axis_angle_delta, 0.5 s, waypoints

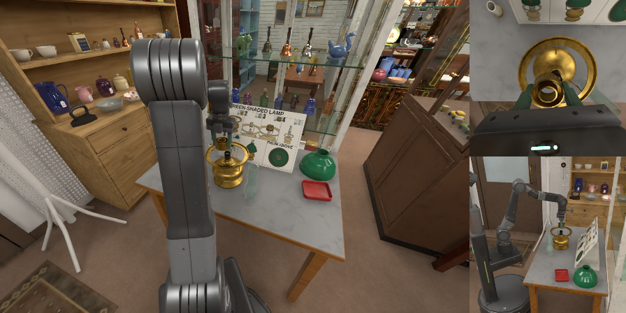R 529 -210 205, -1 0 -100, -61 -80 0, 56. Camera -88 -32 643, 73 -28 -62, -36 -93 0

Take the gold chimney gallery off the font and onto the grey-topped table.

position: 7.7 8.3 0.7; rotation: 0.02 -0.05 -1.00 3.7; gripper: 4.6
